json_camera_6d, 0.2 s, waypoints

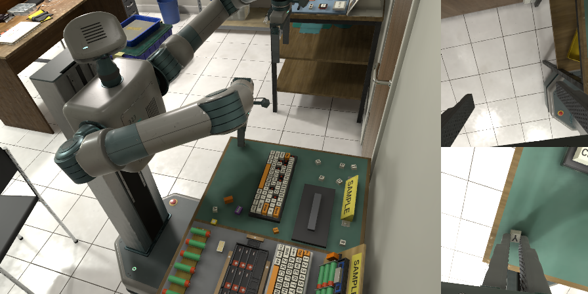R 81 -21 1363, 3 69 72, -18 71 -68, 14. L 234 -374 1333, 13 70 70, -38 69 -62, 128. Base. Camera 972, -13 -70 -70
{"right": {"position": [0.081, -0.021, 1.363], "rotation": [0.984, 0.107, -0.142, -0.175, 0.715, -0.677], "gripper": 0.014}, "left": {"position": [0.234, -0.374, 1.333], "rotation": [0.918, 0.185, -0.351, -0.375, 0.690, -0.619], "gripper": 0.128}, "base": [0.000, 0.000, 0.000]}

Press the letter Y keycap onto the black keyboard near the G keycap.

{"right": {"position": [0.080, -0.028, 1.355], "rotation": [0.986, 0.102, -0.135, -0.167, 0.715, -0.679], "gripper": 0.011}, "left": {"position": [0.234, -0.374, 1.333], "rotation": [0.918, 0.186, -0.350, -0.375, 0.690, -0.619], "gripper": 0.128}, "base": [0.000, 0.000, 0.000]}
